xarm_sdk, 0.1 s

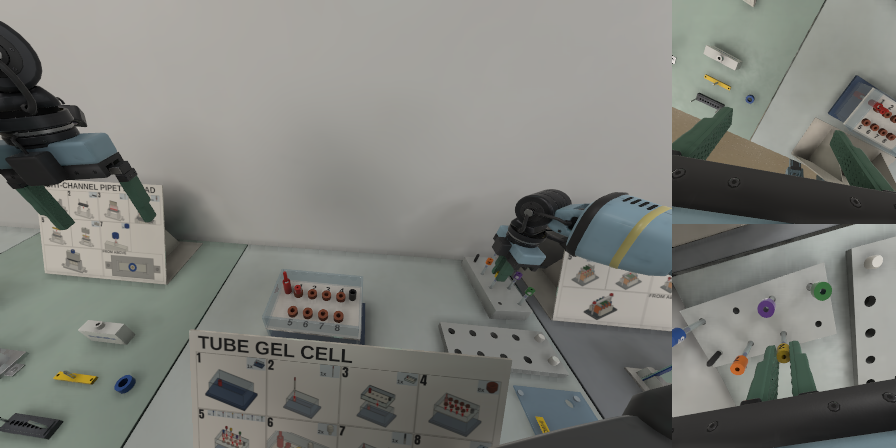R 475 -511 940, 0 -1 -100, -96 28 0, 14. L 504 298 1200, 0 0 -100, 0 -100 0, 110. Base. Camera 155 -14 1405, 79 -13 -60, -17 -99 0
right.set_servo_cartesian([475.4, -511.3, 940.5, 180.0, -0.4, -106.3])
right.set_gripper_position(106)
left.set_servo_cartesian([504.5, 298.2, 1200.5, 179.9, -0.1, 0.0])
left.set_gripper_position(850)
base.move(0.0, 0.0, 0.0)

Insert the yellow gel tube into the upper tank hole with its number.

right.set_servo_cartesian([475.4, -511.3, 954.0, 180.0, -0.3, -106.3])
right.set_gripper_position(0)
left.set_servo_cartesian([504.4, 298.2, 1200.6, 179.9, -0.1, 0.0])
base.move(-0.1, 0.1, 0.0)
